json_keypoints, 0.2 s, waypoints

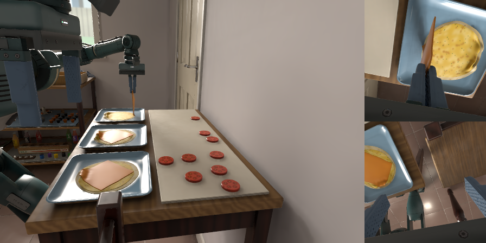R 384 -290 232, -1 0 -100, 0 -100 0, 110. L 370 404 128, -1 0 -100, -99 -14 1, 3. Base. Camera 546 -599 310, 5 95 -31, 100 -4 3
{"right": {"points": [384.8, -290.6, 352.2, 383.7, -225.1, 232.4, 383.8, -355.1, 231.9]}, "left": {"points": [370.6, 404.7, 248.2, 358.4, 402.8, 128.3, 381.1, 406.2, 128.1]}, "base": [0.0, 0.0, 0.000]}

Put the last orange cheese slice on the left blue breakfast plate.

{"right": {"points": [383.6, -290.0, 352.3, 383.6, -225.0, 232.3, 383.6, -355.0, 232.3]}, "left": {"points": [316.4, 396.9, 196.0, 305.7, 395.0, 76.1, 325.7, 398.0, 75.9]}, "base": [0.6, -0.5, 0.000]}
